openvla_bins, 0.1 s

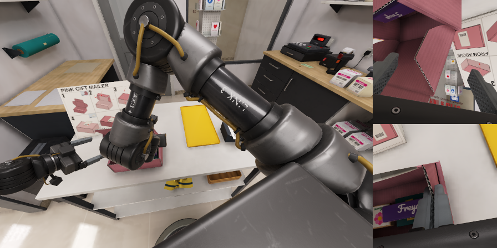R -142 66 568, -11 1 99, 99 -8 11, 2. L -384 100 527, 47 -22 86, -78 -56 28, 98. Base. Head -26 46. Camera 613, 0 -70 -72

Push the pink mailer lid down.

128 128 128 128 128 128 9 129 127 131 139 142 147 227 128 128 128 128 128
